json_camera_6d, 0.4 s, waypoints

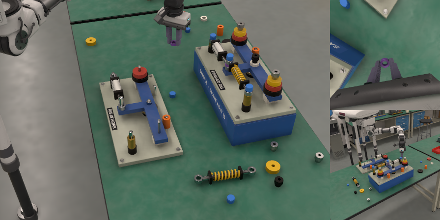R 33 -256 1669, 1 74 68, -90 -29 33, 25. Base. Camera 1837, -1 -74 -67
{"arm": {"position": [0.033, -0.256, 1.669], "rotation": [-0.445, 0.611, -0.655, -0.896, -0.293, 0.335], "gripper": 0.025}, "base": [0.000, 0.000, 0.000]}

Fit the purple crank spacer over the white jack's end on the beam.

{"arm": {"position": [-0.037, -0.198, 1.545], "rotation": [-0.371, 0.629, -0.683, -0.929, -0.251, 0.273], "gripper": 0.000}, "base": [0.000, 0.000, 0.000]}
